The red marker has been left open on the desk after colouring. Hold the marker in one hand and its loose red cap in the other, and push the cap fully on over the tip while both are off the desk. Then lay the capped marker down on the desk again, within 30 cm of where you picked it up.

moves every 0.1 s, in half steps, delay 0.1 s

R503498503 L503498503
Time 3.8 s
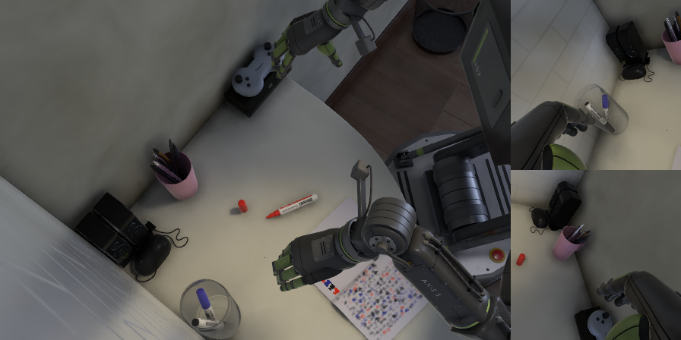C566 R501739408500600499401500489096t515488623i521606624m504606625r487607622l472604602e527712485 L498740309500600499599500511096t515512623i521394624m504394625r487393622l472396602e575735276

hold
L501496502i501500500r500511501l500502501
R501498502 L501496502i502500500m501500500r500542494l502524507
Li502500500m502500500r502563467l506554496
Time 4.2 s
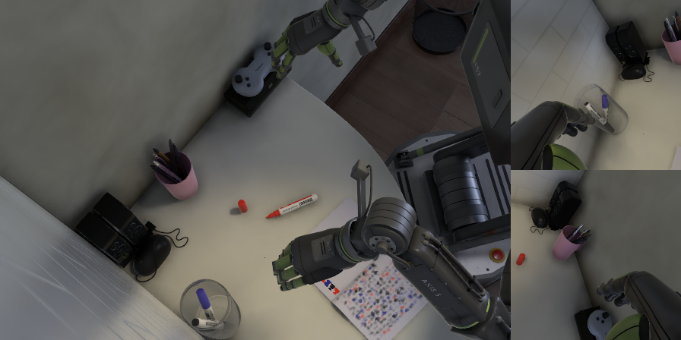C566 R501739408500600499401500489096t515488623i521606624m504606625r487607622l472604602e527712485 L498740309500600499599500511096t515512623i521394624m504394625r488396622l472396603e575735276

Lr503549448l507560468
Ll504536455
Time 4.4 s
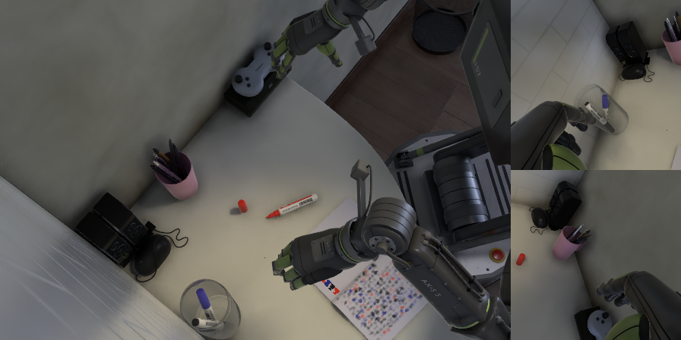C566 R501739408500600499401500488096t515488623i521606624m504606625r487607622l472604602e527712485 L498740309500600499599500511096t515512623i523395624m505394625r488440612l475426609e575735276

Ll501509466
Ll500499488
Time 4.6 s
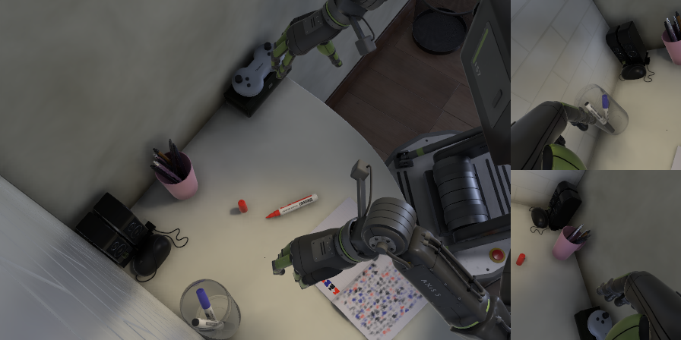C566 R501739408500600499401500488096t515488623i521606624m504606625r487607622l472604602e527712485 L498740309500600499599500511096t515512623i523394624m506394625r490461574l479462576e575735276

Rt500501500i500499500m500499500r500499500l500499500 Lt500499500i500501500m500501500r500499495l501499494
R502498509t500512501i500488501m500488500r500488500l500491505 L501500504500496500500t500488501i500515501m500512500
